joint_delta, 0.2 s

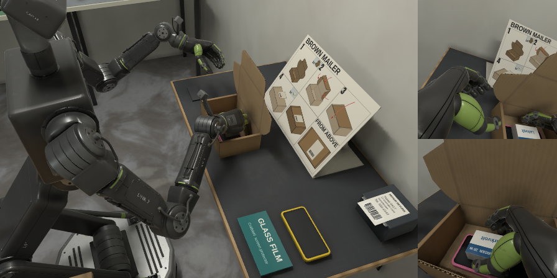R joints 29 16 -42 102 17 -55 68, 533 32 52, 16 65 -74, 99 -11 12, 67, tips 15 6 124, 21 88 125, 4 88 125, -13 88 122, -27 90 109. L joints 24 31 -1 103 62 -66 45, 558 206 163, 17 -83 -53, -98 -21 2, 52, tips 15 -13 125, 21 -80 125, 4 -80 126, -13 -81 122, -27 -83 109. Torso joints 388. Base. Camera 98 -791 897, 28 64 -71, 92 -40 0

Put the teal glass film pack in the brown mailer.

R533505516546527427502525t500482499i500514500m500518500r500518500l500511495 L500500500500500500500501t500500499i500500500m500500500r500500500l500499499
